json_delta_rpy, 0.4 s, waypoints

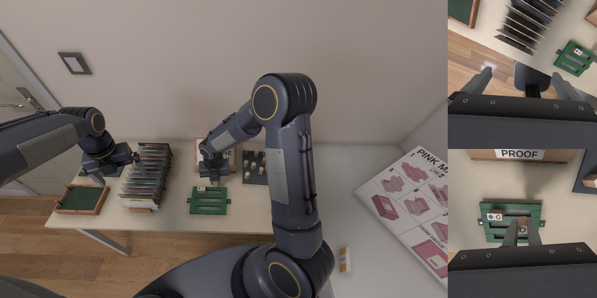R 435 -126 96, 0 -1 -100, -24 -97 1, 16. L 445 166 275, 0 0 -100, 0 -100 0, 110. Base. Camera 46 -25 776, 61 -22 -76, -34 -94 0

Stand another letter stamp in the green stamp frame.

{"right": {"position": {"x": 4.2, "y": 22.2, "z": -38.2}, "rotation": {"roll": 0.5, "pitch": -0.1, "yaw": -6.7}, "grip": 0.00}, "left": {"position": {"x": 0.0, "y": -0.1, "z": 0.1}, "rotation": {"roll": 0.0, "pitch": -0.1, "yaw": 0.0}}, "base": {"forward": 0.0, "left": 0.1, "turn_left": 0.0}}
